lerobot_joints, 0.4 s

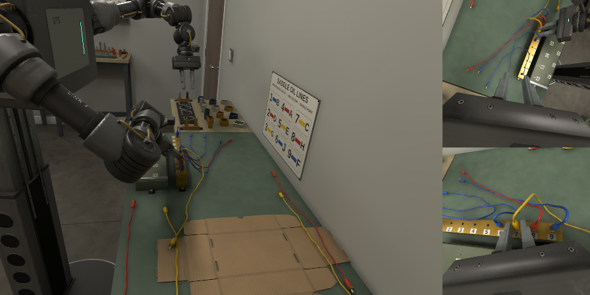R joints 50 5 -91 107 -50 -80 -56, 435 80 983, 64 30 -71, 42 -91 0, 19. L joints 116 67 -116 125 -59 12 80, 443 324 1184, 14 -38 -91, -94 -34 0, 27. Torso joints 921. Base. Camera 528 -860 1496, 6 89 -44, 100 -2 9
{"right_j1.pos": 50.4, "right_j2.pos": 5.3, "right_j3.pos": -90.9, "right_j4.pos": 106.7, "right_j5.pos": -49.9, "right_j6.pos": -80.3, "right_j7.pos": -55.6, "right_grip.pos": 17, "left_j1.pos": 115.7, "left_j2.pos": 67.0, "left_j3.pos": -115.7, "left_j4.pos": 125.1, "left_j5.pos": -58.9, "left_j6.pos": 11.7, "left_j7.pos": 80.0, "left_grip.pos": 25, "t1.pos": 921.3, "forward.pos": 0.0, "left.pos": 0.0, "turn_left.pos": 0.0}

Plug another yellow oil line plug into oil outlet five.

{"right_j1.pos": 31.7, "right_j2.pos": 4.8, "right_j3.pos": -66.5, "right_j4.pos": 115.4, "right_j5.pos": -57.8, "right_j6.pos": -89.9, "right_j7.pos": -74.4, "right_grip.pos": 24, "left_j1.pos": 115.8, "left_j2.pos": 67.1, "left_j3.pos": -115.7, "left_j4.pos": 125.5, "left_j5.pos": -58.9, "left_j6.pos": 11.5, "left_j7.pos": 80.2, "left_grip.pos": 25, "t1.pos": 921.7, "forward.pos": -0.1, "left.pos": 0.0, "turn_left.pos": 0.0}
